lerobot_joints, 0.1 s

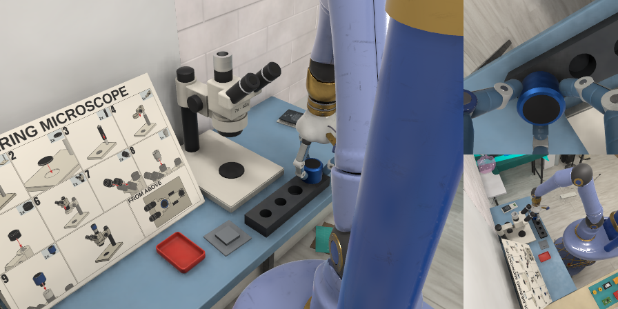R joints 23 26 -10 116 11 37 -87, 417 -206 58, 4 2 -100, 69 72 5, 44, tips 0 -30 146, 26 15 146, -26 15 146. Torso joints 472. Base. Camera -187 339 678, 70 -40 -59, -51 -86 -2
{"j1.pos": 23.0, "j2.pos": 25.7, "j3.pos": -10.0, "j4.pos": 116.4, "j5.pos": 11.2, "j6.pos": 37.4, "j7.pos": -87.2, "grip.pos": 31, "thumb_x.pos": 0.0, "thumb_y.pos": -29.6, "thumb_z.pos": 146.0, "index_x.pos": 26.4, "index_y.pos": 14.8, "index_z.pos": 146.2, "middle_x.pos": -26.3, "middle_y.pos": 15.0, "middle_z.pos": 145.9, "t1.pos": 472.2, "forward.pos": 0.0, "left.pos": 0.0, "turn_left.pos": 0.0}

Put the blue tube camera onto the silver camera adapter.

{"j1.pos": 22.9, "j2.pos": 25.7, "j3.pos": -10.0, "j4.pos": 116.4, "j5.pos": 11.2, "j6.pos": 37.4, "j7.pos": -87.1, "grip.pos": 19, "thumb_x.pos": 0.0, "thumb_y.pos": -8.0, "thumb_z.pos": 136.8, "index_x.pos": -1.5, "index_y.pos": -0.4, "index_z.pos": 131.0, "middle_x.pos": 1.0, "middle_y.pos": -0.8, "middle_z.pos": 131.2, "t1.pos": 472.2, "forward.pos": -0.1, "left.pos": 0.2, "turn_left.pos": 0.0}
